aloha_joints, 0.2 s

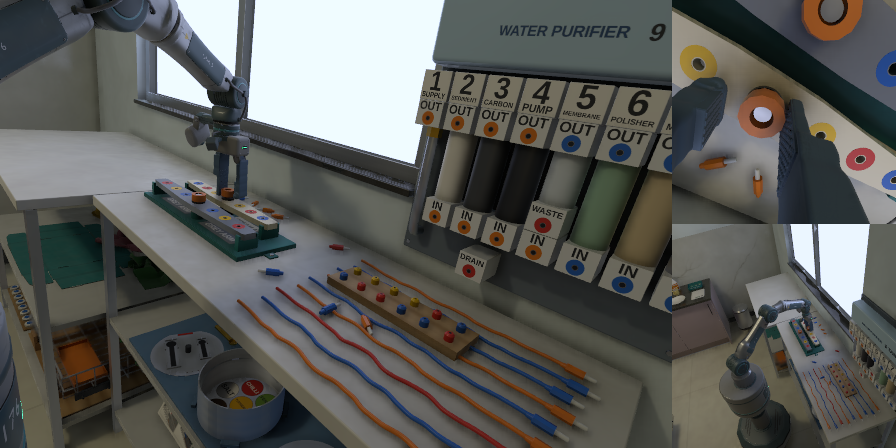R joints -44 51 65 0 64 11, 538 481 909, 0 0 -100, -55 84 0, 45. Torso joints 134. Base. Camera 292 -493 1197, 50 80 -33, 87 -48 15
[-0.760, 0.889, 1.127, -0.005, 1.121, 0.184, 0.50, 0.134, 0.000, 0.000, 0.000]

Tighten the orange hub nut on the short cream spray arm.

[-0.759, 0.865, 1.171, -0.004, 1.099, -0.271, 0.50, 0.134, 0.000, 0.000, 0.000]
